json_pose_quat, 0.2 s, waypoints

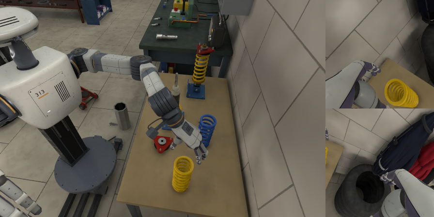R 547 -303 493, 0 0 -100, 100 0 0, 96, tips 15 -12 123, 21 106 124, 4 106 125, -13 107 122, -28 104 102. L 743 66 262, 0 -2 -100, -100 -6 0, 92, tips 15 7 125, 24 -100 125, 6 -100 125, -10 -41 66, -22 -39 59. Base. Camera 838 -258 840, -35 59 -73, 86 52 0
{"right": {"position": [0.547, -0.303, 0.493], "rotation": [0.000, -0.707, -0.707, 0.001], "gripper": 0.096, "thumb": [0.015, -0.012, 0.123], "index": [0.021, 0.106, 0.124], "middle": [0.004, 0.106, 0.125], "ring": [-0.013, 0.107, 0.122], "little": [-0.028, 0.104, 0.102]}, "left": {"position": [0.743, 0.066, 0.262], "rotation": [0.007, 0.730, -0.684, 0.005], "gripper": 0.092, "thumb": [0.015, 0.007, 0.125], "index": [0.024, -0.100, 0.125], "middle": [0.006, -0.100, 0.125], "ring": [-0.010, -0.041, 0.066], "little": [-0.022, -0.039, 0.059]}, "base": [0.000, 0.000, 0.000]}

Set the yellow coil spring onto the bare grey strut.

{"right": {"position": [0.546, -0.303, 0.494]}, "left": {"position": [0.747, 0.054, 0.252], "rotation": [0.001, 0.726, -0.688, 0.001], "gripper": 0.093, "thumb": [0.015, 0.007, 0.124], "index": [0.023, -0.101, 0.125], "middle": [0.006, -0.101, 0.125], "little": [-0.021, -0.039, 0.059]}, "base": [0.000, 0.000, 0.001]}
